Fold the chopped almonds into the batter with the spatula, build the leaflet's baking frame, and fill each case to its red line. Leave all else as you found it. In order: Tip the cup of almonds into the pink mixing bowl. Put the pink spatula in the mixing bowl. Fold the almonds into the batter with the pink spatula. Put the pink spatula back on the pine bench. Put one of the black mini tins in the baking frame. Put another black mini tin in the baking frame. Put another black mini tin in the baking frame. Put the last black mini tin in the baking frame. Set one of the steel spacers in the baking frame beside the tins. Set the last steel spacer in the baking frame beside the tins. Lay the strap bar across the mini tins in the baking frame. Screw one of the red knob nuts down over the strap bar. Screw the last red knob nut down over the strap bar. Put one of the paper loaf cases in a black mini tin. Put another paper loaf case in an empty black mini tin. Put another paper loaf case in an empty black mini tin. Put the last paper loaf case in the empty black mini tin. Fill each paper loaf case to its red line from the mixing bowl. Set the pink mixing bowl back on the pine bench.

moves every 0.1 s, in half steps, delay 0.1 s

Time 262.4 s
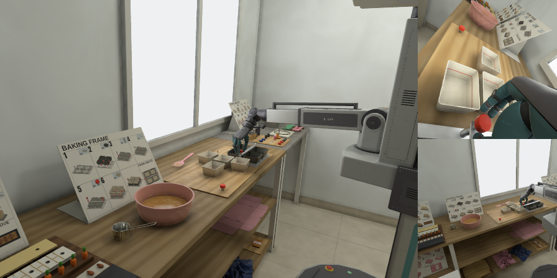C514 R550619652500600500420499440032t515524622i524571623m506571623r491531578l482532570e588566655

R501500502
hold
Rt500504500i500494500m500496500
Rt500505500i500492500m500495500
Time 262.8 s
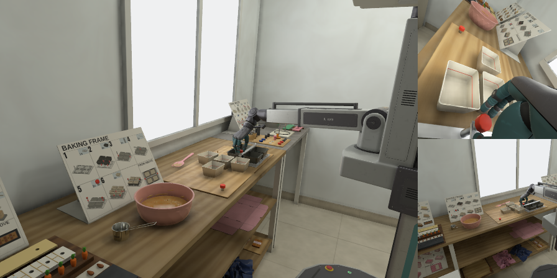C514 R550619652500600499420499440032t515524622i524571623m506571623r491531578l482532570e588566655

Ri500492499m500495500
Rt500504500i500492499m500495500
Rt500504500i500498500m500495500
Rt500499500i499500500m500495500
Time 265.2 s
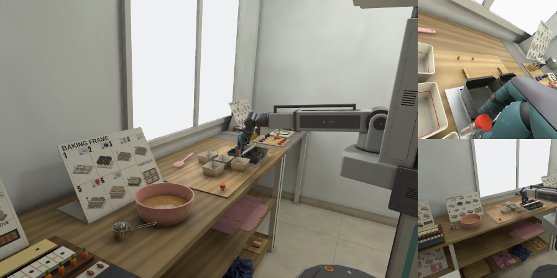C514 R550619652499600499508501600017t514531622i525562623m506563623r492528565l483531556e572566614

R501500502500602496500
R502500504498602496500
R501500502498592496500t505520492r500501498
R501500502498572496500
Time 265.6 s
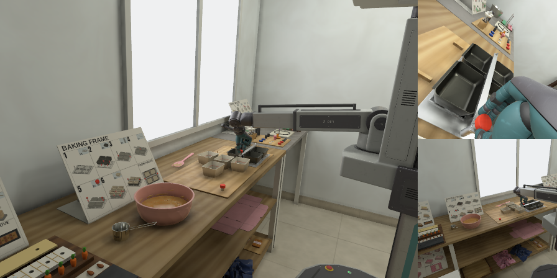C514 R550619652499600500572501569017t514530622i525562623m506563623r492528565l483531556e554566621

R502500504499548498500
R502500504499522498500
hold
hold
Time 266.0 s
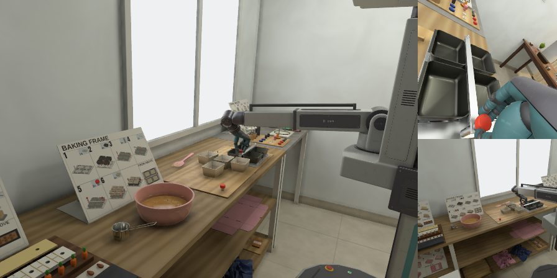C514 R550619652500600500589500546017t515530622i525562623m506563623r492528564l483531556e550567626

R501500502500496500500t503513496i498493499m499494498
R501500502500486500500t501505499i499498500m500498500r500500499
R502500504498452501500t500499500i500501500m500501500r500499500l500499500
R502500504498416501500r499500500l500500499
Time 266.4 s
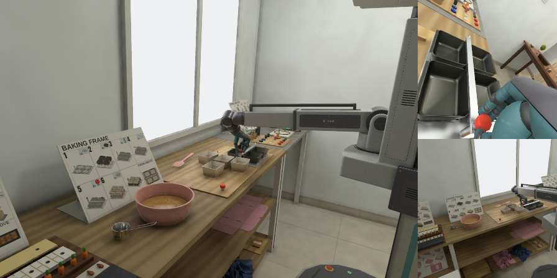C514 R550619652500600500587500550018t515530622i524563623m506563623r492528564l483531556e550567625

R501500502500398500500r500500499l500501500
R500500500501396502500t499500500i500501500m500501500r500501500l500501500
R501500502501396502500t499498500i500503500m500503500l500500501
R501500502501396502500t500495500i500508500m500507500r500500503l500499504
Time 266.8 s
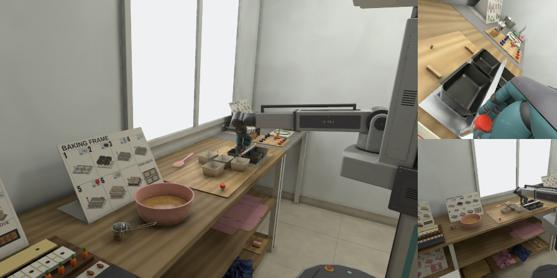C514 R550619652501600499528501596022t515528622i525564623m506565623r492528565l483531556e571566614

R501500502501394502500i500506500r500499505l500500508
R501500502499394503500t500498500r499502509l500500506
R503500501499396503500i499501500m500501500r499502507l500501509
R502498504499396503500l499501505
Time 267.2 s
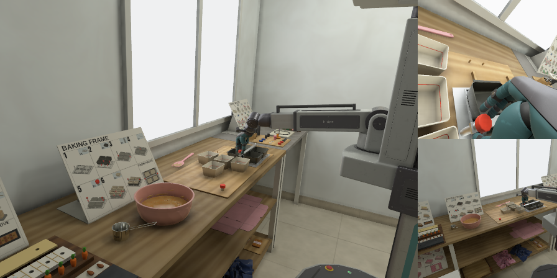C514 R550619652501600499453502588033t515524622i525571623m506571623r492529572l483531563e589566619

R502498504499396503500r500501503l499501507
R500500504499396503500r500501503l500500504
R500500504497396503500l500501502
R500500504497396503500l500501502
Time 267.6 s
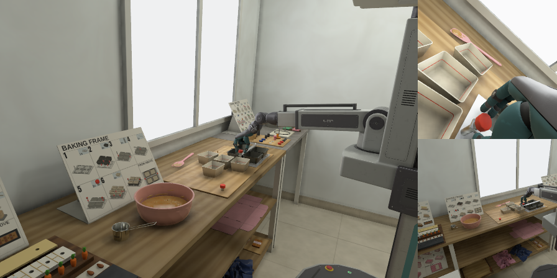C514 R550619652502600500405502531032t515524622i524571623m506571623r492531577l482531569e597566634

R499500503497396503500
R499500503496398502500
R499498503496414502500
R499498503496438502500
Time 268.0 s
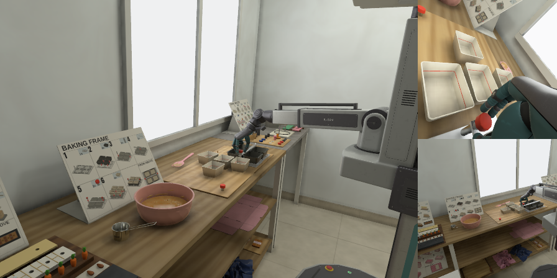C514 R550619652500600500409501458032t515524622i524571623m506571623r492531578l482532570e591566652

R498498501498466501500
hold
hold
R501500502
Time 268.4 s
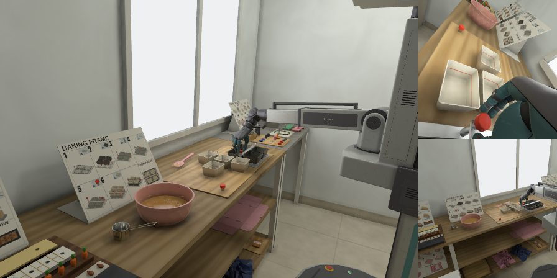C514 R550619652500600500420500440032t515524622i524571623m506571623r492531578l482532570e588566655

hold
hold
hold
R500502500
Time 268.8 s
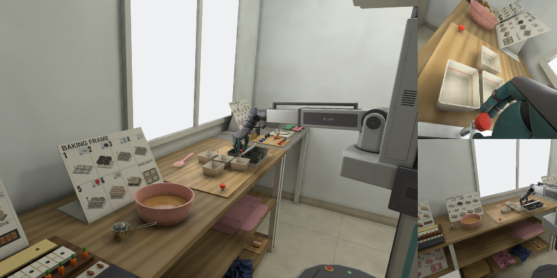C514 R550619652500600500420500440032t515524622i524571623m506571623r492531578l482532570e588566655

hold
hold
hold
Rt500505500i500494500m500496500
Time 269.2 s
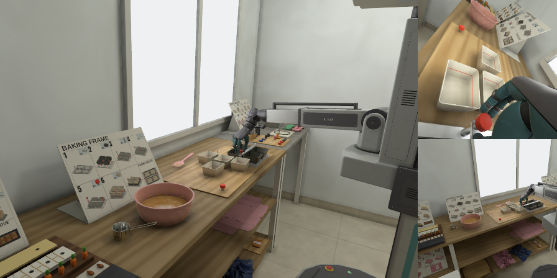C514 R550619652500600500420500440032t515524622i524571623m506571623r492531578l482532570e588567655

Rt500506500i500492500m500494500
Rt500506500i500492499
Rt500505500i500492499m500494500
Rt500501500i500498500m500494500
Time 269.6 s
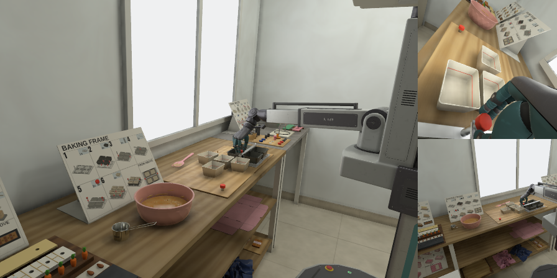C514 R550619652500600500420500440022t515529623i524565623m506566623r492531578l482532570e588567655

Rt500502499m500499500
Rt501509497i499496499m500497498r500500498l501500499
Rt502517494i498492498m500493496r500499496l501499496
Rt502515495l502499496
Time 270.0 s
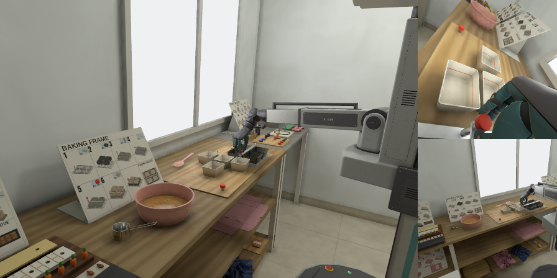C514 R550619652500600500420500440020t515529622i524564623m506565623r492531578l482532570e588567655

Rr500499496l502499496
R501500502500508500500i499492498r500499496l502500496
R501500502500524500500r500499496l501499496
R501500502499550498500r500499496l501499496
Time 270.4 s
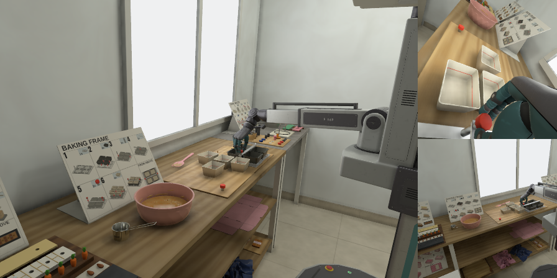C514 R550619652500600500417500444018t515531622i524564623m507564623r492530573l483531564e590567653

R500500500499576498500r500499496l501499496
R500500500500594500500
R500500500502600499500t502516494i498491498m499492497r500499496l500500498
R500500500502600499500t502518494i498490498m499491497r500499496l500501498
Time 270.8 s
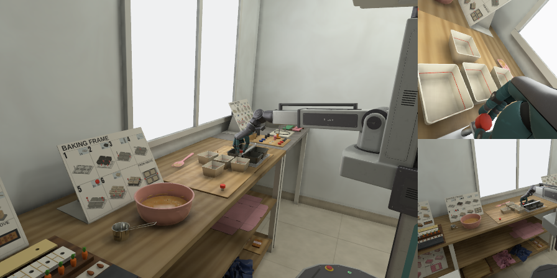C514 R550619652501600499401501489018t515531622i524564623m507564623r492529569l484530560e595566643

R500500500503600501500t503520493i498489498r500500496
R500500500503600501500r500500496l500501499
R499500498502600499500m500491496
R497500499502600499500r500500497
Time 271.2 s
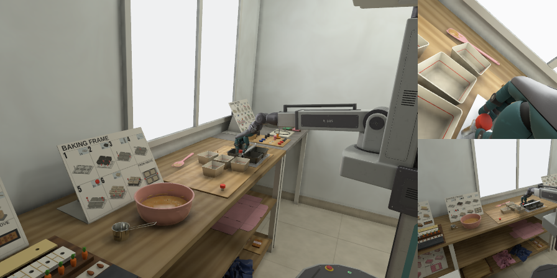C514 R550619651500600499419501559017t514531622i524563623m506564623r492528566l483531557e595566625

R498500501502600499500
R498500501501600497500
R498500501501602497500t506520492m500490496
R498500501501602497500
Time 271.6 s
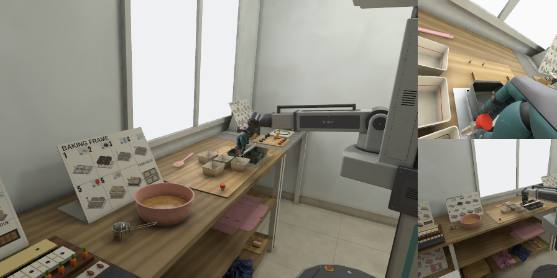C514 R550619651499600499489501599017t512531622i524563623m506564623r492528564l483531557e577566614

R498500501499602498500
R496500502499600498500
R496500502498600496500t507519493
R496500502498590496500
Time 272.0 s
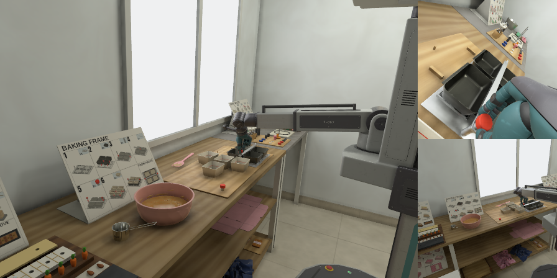C514 R550620652499600500551501586017t513531622i524563623m506564623r492528564l483531557e562567616

R498498501498572496500
R499498503499548498500
R499500503497522499500
R499500503497506499500
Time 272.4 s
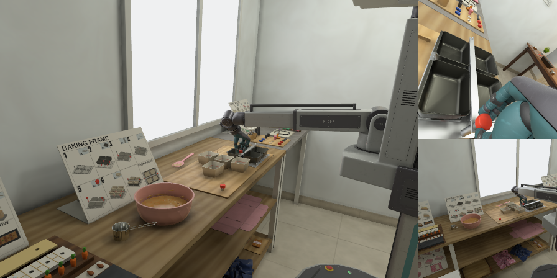C514 R550620652500600501588500547017t514531622i524563623m506564622r492528564l483531557e550567625

hold
hold
R501498502499496498500t503510497i499495499m500495498r500500499
R501500502499486498500t500501500i500501500m500501500r500500499l500500499
